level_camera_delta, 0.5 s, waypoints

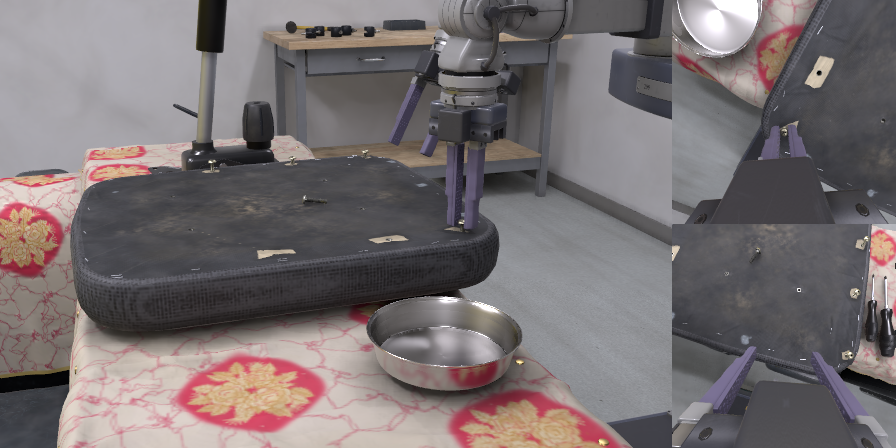R 114 261 1158, -41 88 -22, -47 0 88, 80. L 150 289 874, 0 100 0, -78 0 62, 12. Camera 378, 0 32 95, 100 1 0

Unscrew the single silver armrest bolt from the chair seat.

R500500500 L501500501501370500498
